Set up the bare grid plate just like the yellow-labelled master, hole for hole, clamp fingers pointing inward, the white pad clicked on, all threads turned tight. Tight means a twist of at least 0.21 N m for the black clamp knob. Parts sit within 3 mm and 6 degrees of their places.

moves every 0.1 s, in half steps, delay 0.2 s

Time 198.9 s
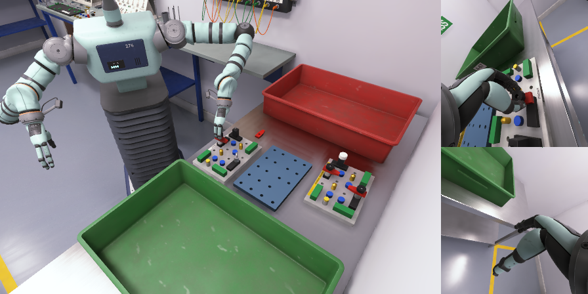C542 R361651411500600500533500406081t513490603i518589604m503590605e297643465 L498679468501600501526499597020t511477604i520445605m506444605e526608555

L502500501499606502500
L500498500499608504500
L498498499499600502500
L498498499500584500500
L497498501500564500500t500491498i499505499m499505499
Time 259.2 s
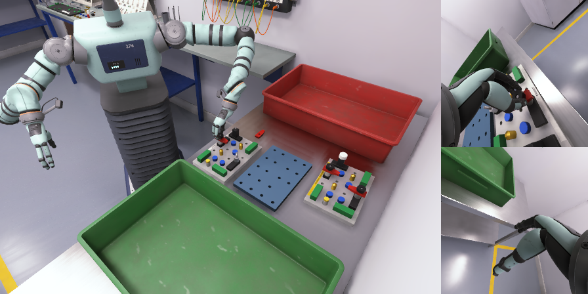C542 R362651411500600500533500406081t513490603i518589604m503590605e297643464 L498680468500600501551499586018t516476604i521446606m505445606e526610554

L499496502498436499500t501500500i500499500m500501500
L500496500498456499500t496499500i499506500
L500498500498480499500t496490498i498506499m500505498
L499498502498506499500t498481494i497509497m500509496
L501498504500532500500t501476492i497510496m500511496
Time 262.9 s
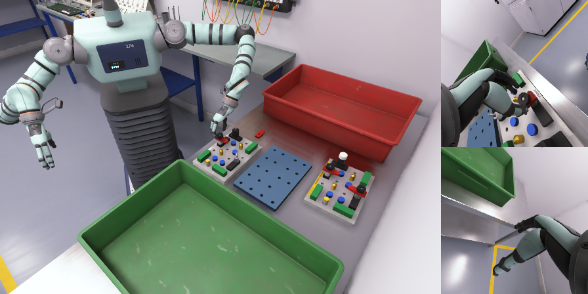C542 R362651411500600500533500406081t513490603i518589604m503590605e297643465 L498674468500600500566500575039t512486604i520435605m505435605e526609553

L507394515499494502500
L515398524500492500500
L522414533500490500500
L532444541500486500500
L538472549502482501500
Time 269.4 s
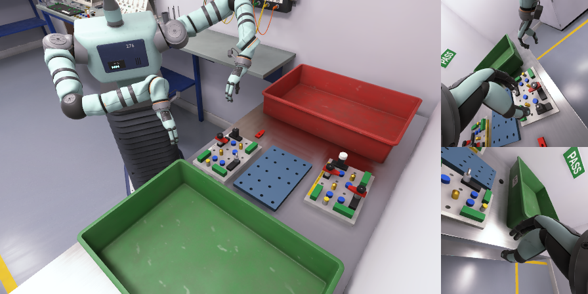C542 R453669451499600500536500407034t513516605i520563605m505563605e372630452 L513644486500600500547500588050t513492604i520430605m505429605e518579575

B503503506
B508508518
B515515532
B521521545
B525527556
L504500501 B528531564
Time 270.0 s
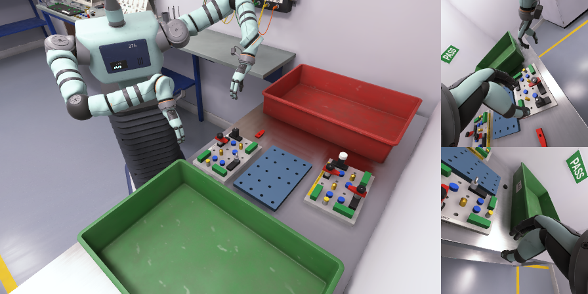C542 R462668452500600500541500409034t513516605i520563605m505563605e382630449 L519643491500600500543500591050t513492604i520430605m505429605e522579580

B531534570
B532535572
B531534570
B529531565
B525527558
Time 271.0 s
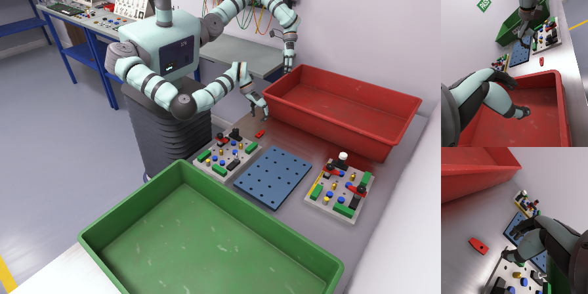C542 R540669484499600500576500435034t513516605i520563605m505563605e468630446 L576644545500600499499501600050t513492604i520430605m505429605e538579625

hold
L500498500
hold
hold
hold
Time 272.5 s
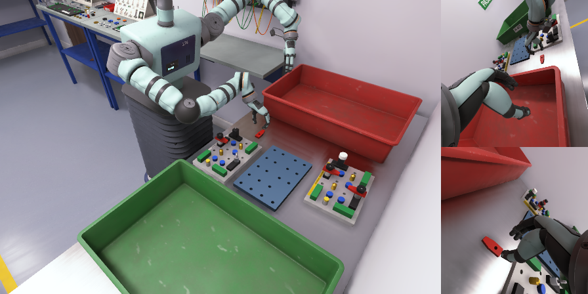C542 R542683487499600500577501437034t513516605i520563605m505563605e469637450 L577644546500600500498500600050t513492604i520430605m505429605e538579627

R496502501
hold
hold
R498496499
hold
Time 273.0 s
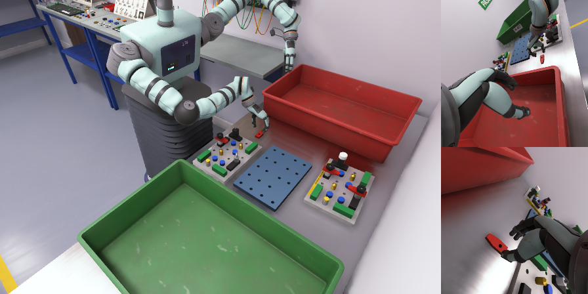C542 R541686488499600500577501437034t513516605i520563605m505563605e469639451 L577644546500600500498500600050t513492604i520430605m505429605e538579627

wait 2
Re498508506
Re491530514
Re484546522
Re486542522
hold
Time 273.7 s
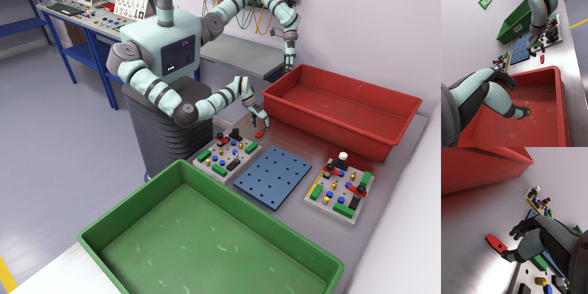C542 R542686487499600500577501437034t513516605i520563605m505563605e468641452 L577644546500600500498500600050t513492604i520430605m505429605e538579627

hold
hold
R498506499
R500518500501500498500
R500528500
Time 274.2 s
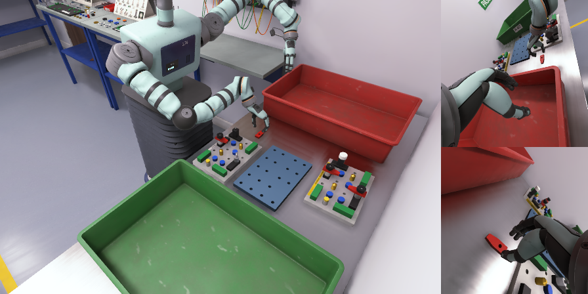C542 R542686487499600500577500437034t513516605i520563605m505563605e466647454 L577644546500600500498500600050t513492604i520430605m505429605e538579627

R500532500499498497500
R498528499
R497520501501500498500t500503500i500497500m500498500
R497510501i500498500m500499500
R498502499t500509498i500495499m500496499
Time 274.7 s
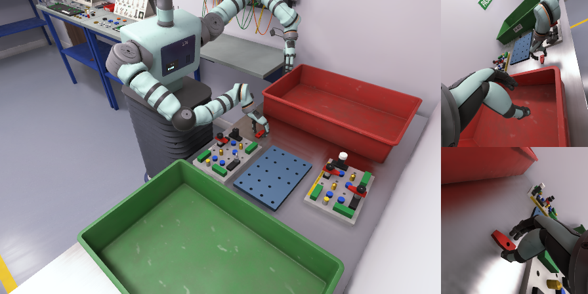C542 R542694487500600499578499437034t513516605i520563605m505563605e465649455 L577644546500600500498500600050t513492604i520430605m505429605e538579627

R498500499t500501500i500499500m500499500
Rt500507498i500496499m500497499
Rt501512498i500494499m500494499
Rt502517495i499491498m500492498
Rm500493498
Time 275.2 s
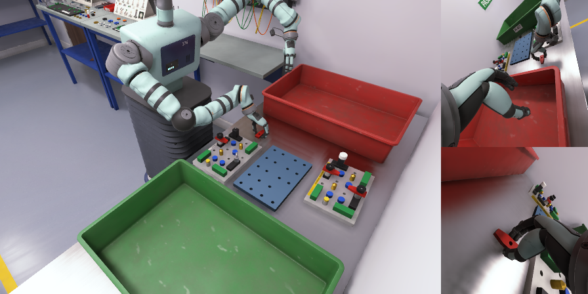C542 R542696488501600500578499437024t513522603i520558605m505559604e464649456 L576644546500600500498500600050t513492604i520430605m505429605e538579627

Rt501513496i499491498m500493498
hold
Rt501513496m499492498
Rt501514496i499491498
hold
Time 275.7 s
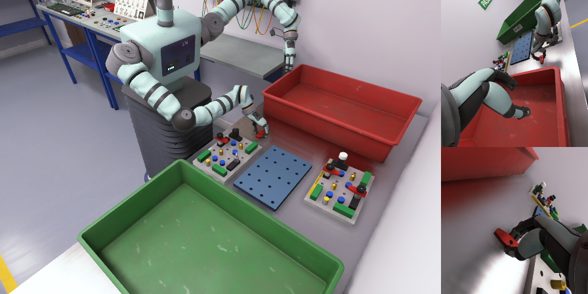C542 R542696487501600500578499437017t513526603i520556605m506556604e464650456 L577644546500600500498500600050t513492604i520430605m505429605e538579627

R496496501
R496494501
R498484499499500497500
R498470499
R494452494500496500500t501516495
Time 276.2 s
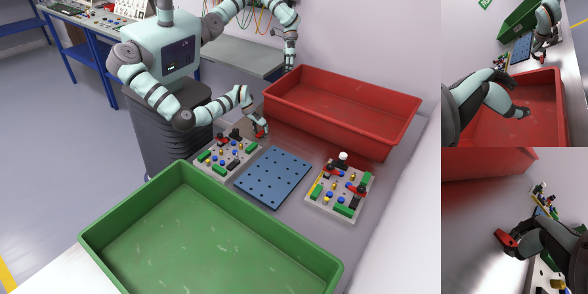C542 R542695488501600500578499437017t513526604i520555605m505556605e464650456 L577644546500600500498500600050t513492604i520430605m505429605e538579627

R488432487500486500500e499474468
R482426474500474500500e488466445
R472430458500460500500
R466444447499450502500
R461460442499442502500i499494498m500489496
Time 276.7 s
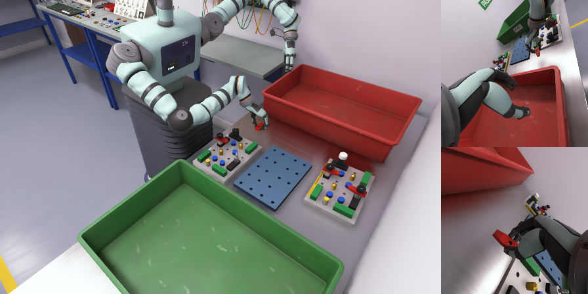C542 R540680483502600499586498449016t513527604i520554605m505556605e463645448 L577644546500600500498500600050t513492604i520430605m505429605e538579627

R460472439501438503500t499513495i500497499m500487495
R461482437501438503500i500499500m500486495
R461490437500438500500
R461494435500440500500
R461498435500440500500
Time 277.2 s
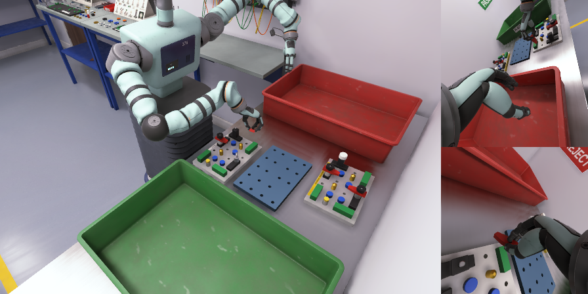C542 R530672467501600499600499502009t515530603i519546602m504558605e446636427 L576644546500600500498500600050t513492604i520430605m505429605e538579627

R461500435502438501500
R463502438501440503500t497512495i500501501m501486494
R464502440499444502500
R467502448500450500500t496512496i500498500
R475504457500458500500
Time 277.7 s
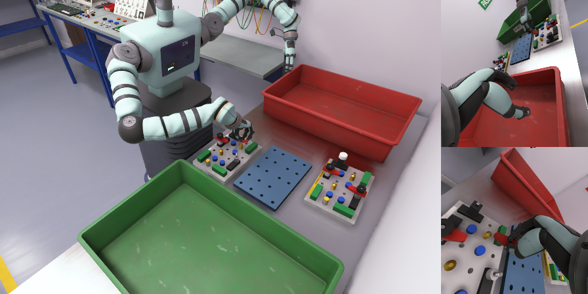C542 R519673451501600499583500556010t515530603i519547603m505557605e431631418 L576644546500600500498500600050t513492604i520430605m505429605e538579627

R481506470500470500500
R487506483502482501500m499487495
R491506490499490502500
Rt500514495
hold
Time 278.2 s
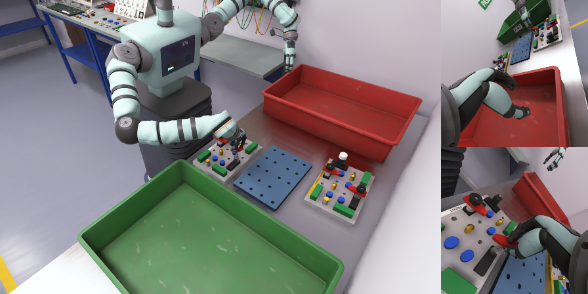C542 R514675442501600500563499578010t512528604i519545603m506557605e429631418 L576644546500600500498500600050t513492604i520430605m505429605e538579627

R498498499500500500500
hold
hold
R497494501
R497490501
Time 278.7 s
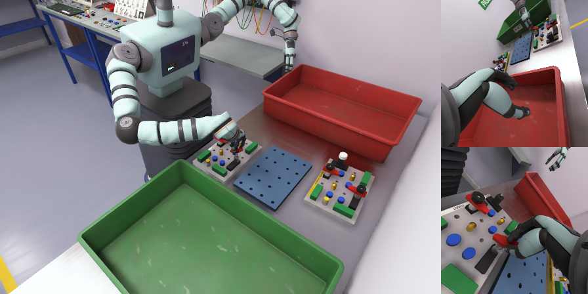C542 R514675441500600499562500578010t512528604i519545603m506557605e429631418 L576644546500600500498500600050t513492604i520430605m505429605e538579627

R497488501
R496484501
R496482501
R497480501
R504476508502502501500
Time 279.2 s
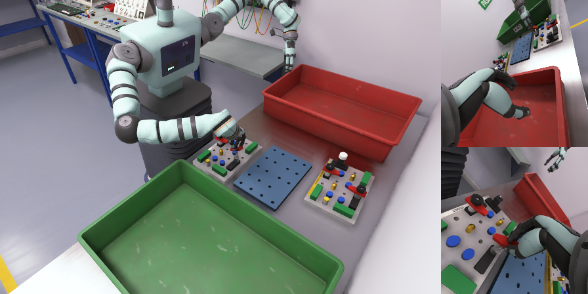C542 R514673441500600499562500578010t512528604i519545603m506557605e429630418 L577644546500600500498500600050t513492604i520430605m505429605e538579627

R511476517503504503500
R523482538507506509500t501514495
R539488558514508515500
R552492576517512519500t501516495i500499500m499485495
R560494589520516520500
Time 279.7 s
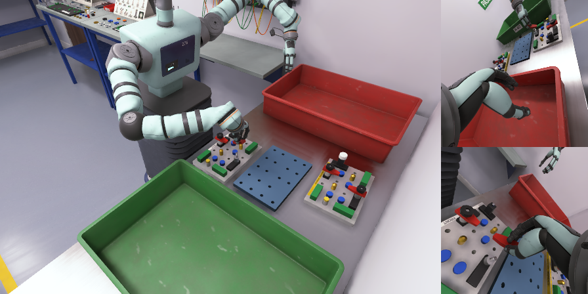C542 R518668448495600504565500576010t513528604i519544603m506557605e433627418 L576644546500600500498500600050t513492604i520430605m505429605e538579627

R562498594522516521500
R560504594522516521500
R557520590523516519500
R555536585522514516500
R544556569517512512500
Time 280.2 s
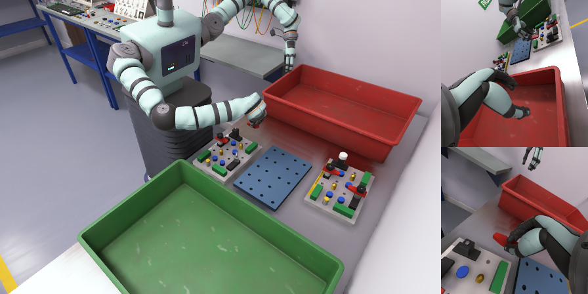C542 R535669472477594525575500567009t514529604i519544603m506557606e455627429 L577644546500600500498500600050t513492604i520430605m505429605e538579627

R529568549512510508500
R517566529508506503500
R508556513504504499500
R501540504
R497524501
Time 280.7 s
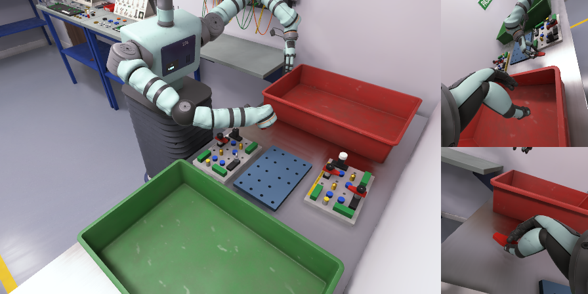C542 R544685487470587539580500560009t514529604i519544603m506557606e468636447 L577644546500600500498500600050t513492604i520430605m505429605e538579627

R496510501
R496502499
hold
Rt498514494m499485493
hold
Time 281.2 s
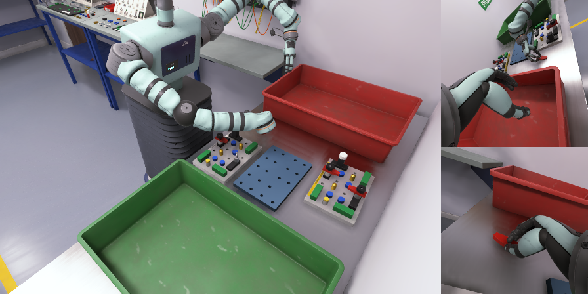C542 R544690487471587540580499560009t514529604i519544603m506557606e468639450 L577644546500600500498500600050t513492604i520430605m505429605e538579627

hold
R497500501
R496504501499500502500
R496506501501500503500
R496506501
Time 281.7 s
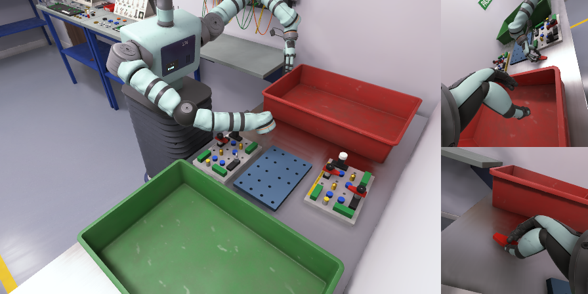C542 R545691487471587540580500560009t514529604i519544603m506557605e468639451 L577644546500600500498500600050t513492604i520430605m505429605e538579627

R496508501
R498508499
R498504499
hold
hold
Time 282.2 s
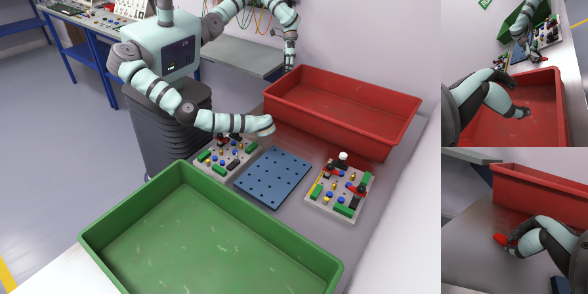C542 R544694487470586540580500560009t514529604i519544603m506557605e469640453 L577644546500600500498500600050t513492604i520430605m505429605e538579627

Rm499486495
Rt499507498m499493498
Rt500499500m501500500
Ri500501500m500501500
Rt500498500i500502500m500501499
Ri500503500m500502499
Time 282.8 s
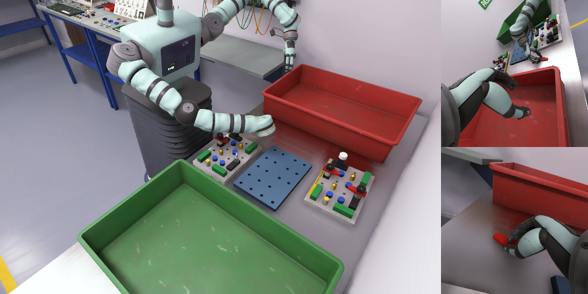C542 R544694487470586540580500560010t514528604i519544603m505557606e469640453 L577644546500600500498500600050t513492604i520430605m505429605e538579627

Rt500497500i500504501m500503500
Rt500493500i501511502m500506500
Rt499493500i501512502m500503500
Ri501510501m500500499
Rt499499501i500504501m500496500
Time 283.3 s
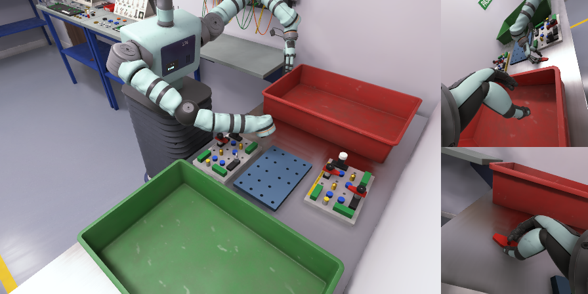C542 R544694487470586540580500560019t514524604i519549604m506562606e469640453 L577644546500600500498500600050t513492604i520430605m505429605e538579627

Rt499496500i500505500m499500500
R496492501t500497500i500504500m500501500
R496486501
R496482501i500502500
R496478499
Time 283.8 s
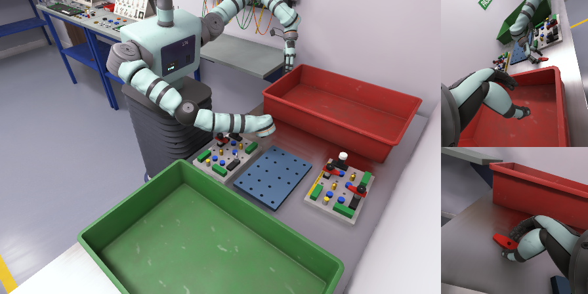C542 R544694487470586540580500560032t513517604i520560605m505562605e469640453 L577644546500600500498500600050t513492604i520430605m505429605e538579627

R496474501
R496468501
R497462501
R497466501
R496476501
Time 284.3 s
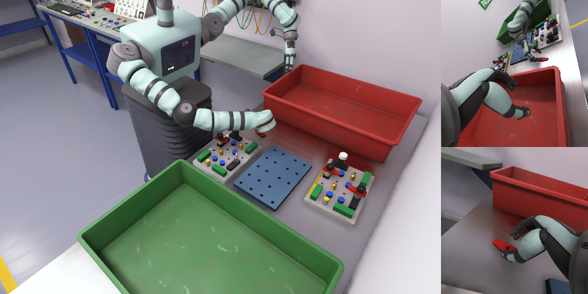C542 R544688487470587540580500560034t513516604i520562605m506563605e468638449 L577644546500600500498500600050t513492604i520430605m505429605e538579627

R496486499
R498490499
hold
hold
hold
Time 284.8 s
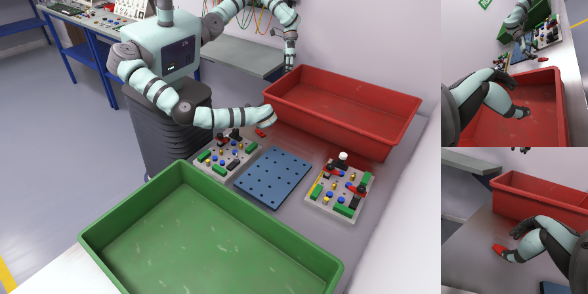C542 R544683487470587540580500560034t513516604i520562605m506563605e468636447 L577644546500600500498500600050t513492604i520430605m505429605e538579627

R496496501495502496500
R495496502488502492500e491494482
R494496504482504485500
R495496507473506480500
R495496507466508477500
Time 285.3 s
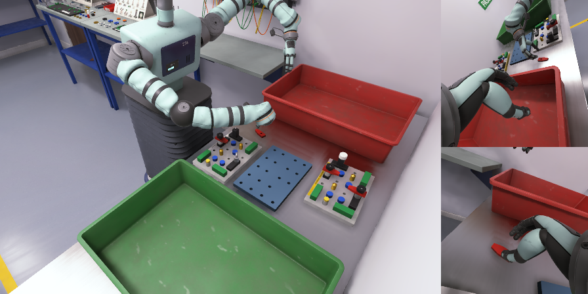C542 R544683488474590535581500559034t513516604i520562605m506563605e467636445 L577644546500600500498500600050t513492604i520430605m505429605e538579627

R495498509463508474500
R495502509466506475500
R494508506473504482500
R497510503482504490500
R497510503491502495500
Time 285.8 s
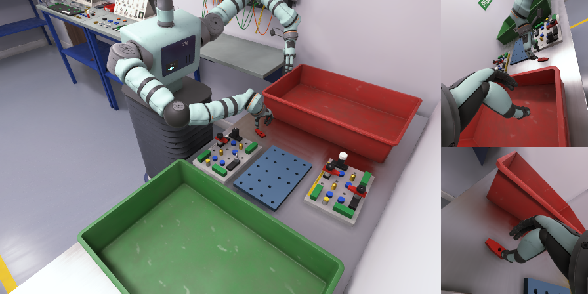C542 R544684489496600506585500553034t513516604i520562605m506563605e463632438 L576644546500600500498500600050t513492604i520430605m505429605e538579627

R497508501497500497500
hold
hold
R496498501
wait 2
R498506499498500499500
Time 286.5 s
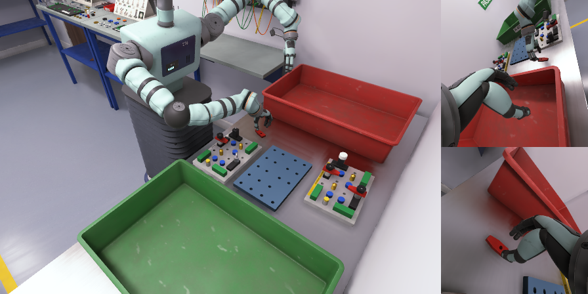C542 R544687489500600500585500552034t513516604i520562605m506563605e463632438 L577644546500600500498500600050t513492604i520430605m505429605e538579627

R496516499
R496526501500498500500
R496532499
R496528499
R497518501t500503500i500498500m500498500
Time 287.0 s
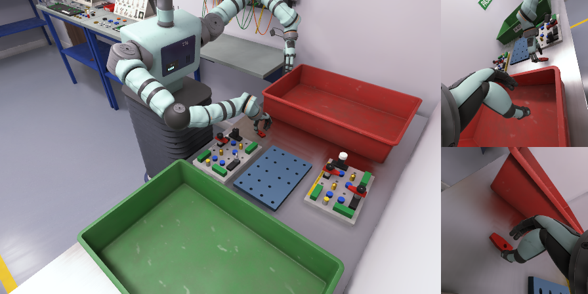C542 R544692489500600500585500553034t513516604i520562605m506563605e463634439 L577644546500600500498500600050t513492604i520430605m505429605e538579627

R497508501t500502500i500500501m500499500
R498504499t500508499i500497500m499496499
Rt500502500i500497500m500497500
R496500499t500506499i500497499
Rt501511498i500493499m500494499
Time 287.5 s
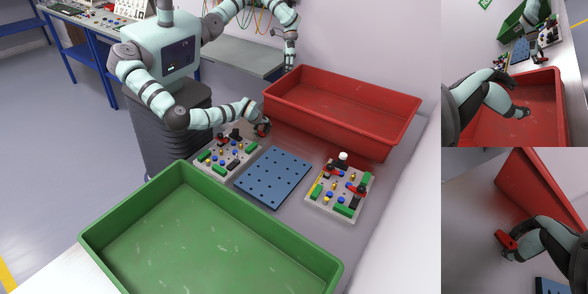C542 R544696489500600500585500553028t513520604i520561605m505560605e462637441 L576644546500600500498500600050t513492604i520430605m505429605e538579627

Rt501517495i499490498m499492497
Rt501516495m499492497
Ri499491498m500492498
Rt501513496
hold
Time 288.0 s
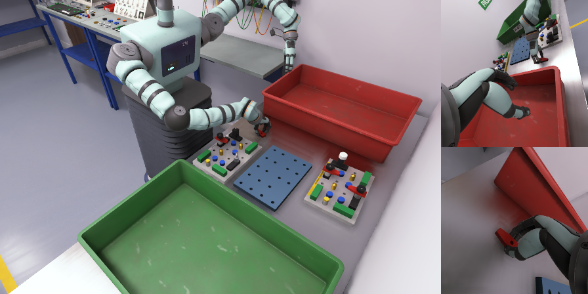C542 R544696489500600500585500553017t513527603i520557605m505557604e462637441 L577644546500600500498500600050t513492604i520430605m505429605e538579627

Rt501514496
hold
R496496499
R496494499
R498486499
R498472499
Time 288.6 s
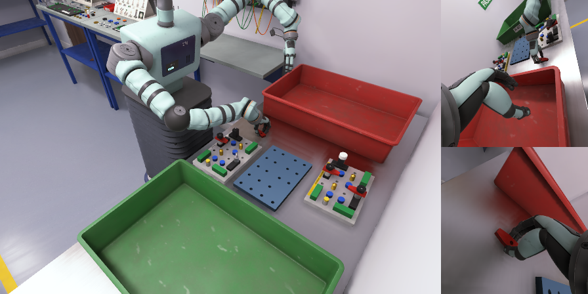C542 R544696489500600500585500553017t513526604i520556605m506556605e462637441 L577644546500600500498500600050t513492604i520430605m505429605e538579627

R493454495
R489436490501498498500
R480426474500494500500
R468424453500490500500e474450455
R456436431500486500500
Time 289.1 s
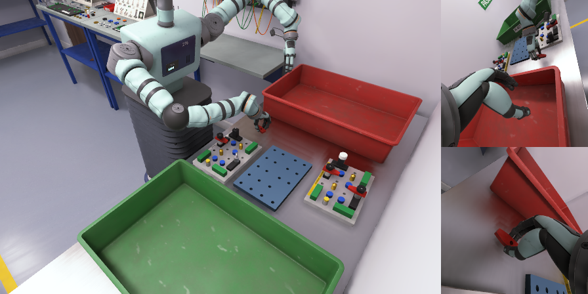C542 R543687488501600500585499553017t513526604i520556605m506556605e461633437 L577644546500600500498500600050t513492604i520430605m505429605e538579627

R443456414501482503500
R437474403501478503500
R436486399500478500500
R437496401500480500500
R440502406501480503500
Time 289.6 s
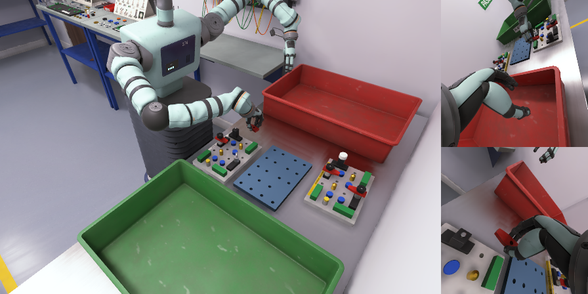C542 R531673468501600500576499565017t513526604i520556605m506556605e447623423 L576644546500600500498500600050t513492604i520430605m505429605e538579627

R448504418501482503500
R458506434499486502500
R468508453499490502500
R480508472
R490506486500498500500
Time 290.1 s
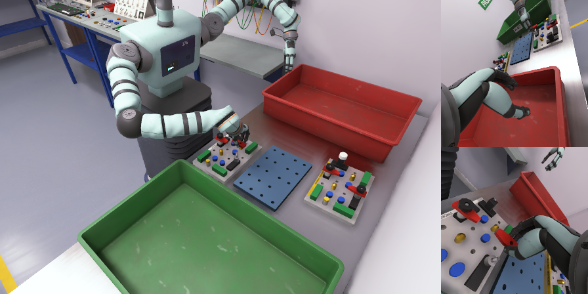C542 R517673445501600500564499577017t513526604i520556605m506556605e431624416 L576644546500600500498500600050t513492604i520430605m505429605e538579627

R496502494500498500500
R496500499
hold
hold
hold
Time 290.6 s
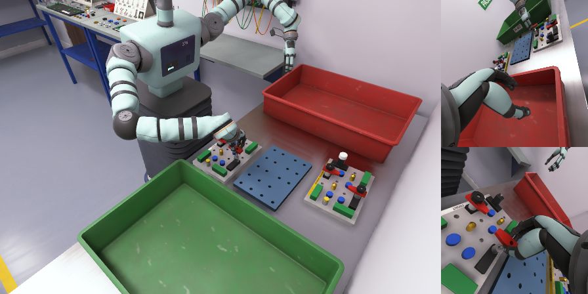C542 R514675441501600500562499579017t513526604i520556605m506556605e429625416 L577644546500600500498500600050t513492604i520430605m505429605e538579627

R496498499
R494502498
R494506498
R496508499
R498508499
R497508501
R497510501
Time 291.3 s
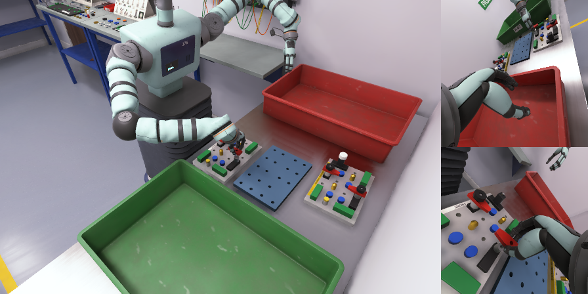C542 R514677441501600500562500579017t513526604i520556605m506556605e429626416 L576644546500600500498500600050t513492604i520430605m505429605e538579627

R497510501
R497508501
R497508501
R498508499
R498508499
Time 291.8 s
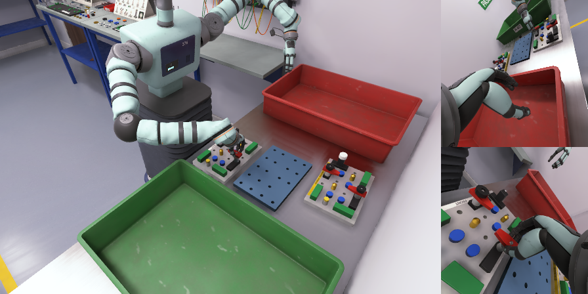C542 R514680441501600500562500579017t513526604i520556605m506556605e429628417 L576644546500600500498500600050t513492604i520430605m505429605e538579627

R497508501
R496508501
R496506499
hold
hold
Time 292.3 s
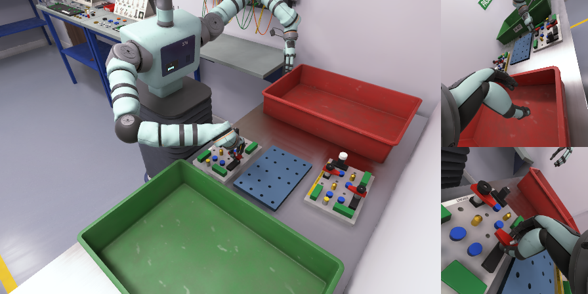C542 R514683441501600500562500579017t513526604i520556605m506556605e429629417 L577644546500600500498500600050t513492604i520430605m505429605e538579627

hold
R498498499
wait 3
Rt501509497i499495499m499495498
Rt500502500i500499500m500499500
Rt500499500i500501500m500501500
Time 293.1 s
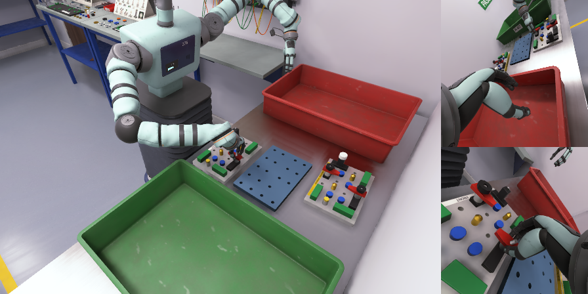C542 R514683441501600500562500579017t513526604i520556605m506556605e429629418 L576644546500600500498500600050t513492604i520430605m505429605e538579627

Rt500499500i500502500m500502500
Rt500499500m500502500
hold
R497496501t500497500i500503500m500503500
R497494501m500502500
R497490501499500497500t500496500i500501500
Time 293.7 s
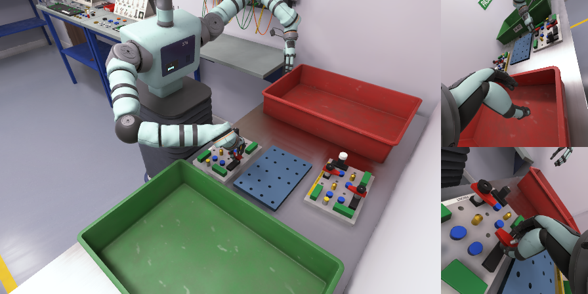C542 R514684441501600500562500579022t513524604i520558605m506559605e429630418 L577644546500600500498500600050t513492604i520430605m505429605e538579627

R497486501t500496500
R498480499i501500500m500501500
R498470499500502500500i500501500
R500466494500508500500t500495500i500505500m500504500
R507474479500520500500t500494500i500505500m500505500
